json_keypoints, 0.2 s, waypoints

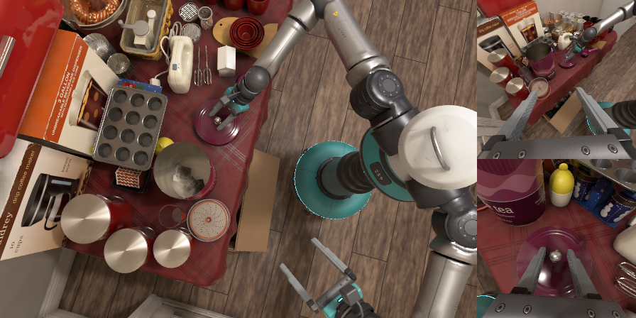R 370 -397 51, 64 0 -77, 0 -100 0, 43. L 382 52 368, 14 -74 -66, -99 -12 -7, 80. Camera 447 -111 1100, -7 -13 -99, -87 50 0
{"right": {"points": [293.7, -397.3, 143.4, 370.5, -365.7, 51.1, 370.2, -429.1, 51.0]}, "left": {"points": [365.7, 140.9, 446.2, 332.8, 45.6, 364.1, 431.8, 58.0, 371.0]}}

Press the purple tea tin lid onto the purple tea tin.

{"right": {"points": [294.3, -397.2, 143.5, 370.4, -387.3, 50.7, 370.5, -407.3, 50.8]}, "left": {"points": [365.6, 140.9, 446.2, 332.7, 45.6, 364.2, 431.7, 58.0, 371.0]}}
